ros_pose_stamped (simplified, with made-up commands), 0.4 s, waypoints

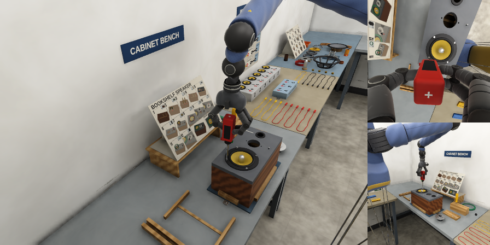R 636 -105 343, 1 0 -100, -100 2 -1, 35, tips 0 -29 158, 15 29 160, -15 29 160. Base. Camera 437 629 890, 40 -73 -56, -90 -44 -6
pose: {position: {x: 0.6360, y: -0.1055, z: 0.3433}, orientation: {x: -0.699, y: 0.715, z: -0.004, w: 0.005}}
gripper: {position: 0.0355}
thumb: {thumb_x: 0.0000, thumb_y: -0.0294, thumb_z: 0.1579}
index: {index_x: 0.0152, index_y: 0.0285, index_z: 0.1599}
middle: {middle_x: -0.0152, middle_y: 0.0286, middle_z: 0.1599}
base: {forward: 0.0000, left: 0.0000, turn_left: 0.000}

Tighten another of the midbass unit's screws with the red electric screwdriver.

pose: {position: {x: 0.6345, y: -0.1046, z: 0.3371}, orientation: {x: -0.699, y: 0.715, z: -0.004, w: 0.006}}
gripper: {position: 0.0205}
thumb: {thumb_x: 0.0000, thumb_y: -0.0106, thumb_z: 0.1490}
index: {index_x: 0.0152, index_y: 0.0117, index_z: 0.1528}
middle: {middle_x: -0.0152, middle_y: 0.0117, middle_z: 0.1521}
